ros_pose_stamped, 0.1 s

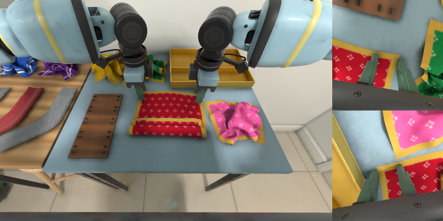R 560 -109 14, 0 1 -100, -100 4 0, 32. L 571 83 16, 0 -1 -100, 100 0 0, 32. Base. Head 0 54. Camera 244 0 364, 58 0 -81, 0 -100 0
right_pose: {position: {x: 0.5601, y: -0.1086, z: 0.0135}, orientation: {x: -0.692, y: 0.722, z: 0.003, w: 0.003}}
right_gripper: {position: 0.0324}
left_pose: {position: {x: 0.5709, y: 0.0833, z: 0.0164}, orientation: {x: 0.707, y: 0.708, z: -0.004, w: 0.001}}
left_gripper: {position: 0.0324}
base: {forward: 0.0000, left: 0.0000, turn_left: 0.000}
head: {pan: 0.002, tilt: 0.950}

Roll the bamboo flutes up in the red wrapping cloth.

right_pose: {position: {x: 0.5605, y: -0.1082, z: 0.0132}, orientation: {x: -0.692, y: 0.722, z: 0.003, w: 0.003}}
left_pose: {position: {x: 0.5712, y: 0.0833, z: 0.0164}, orientation: {x: 0.707, y: 0.708, z: -0.004, w: 0.001}}
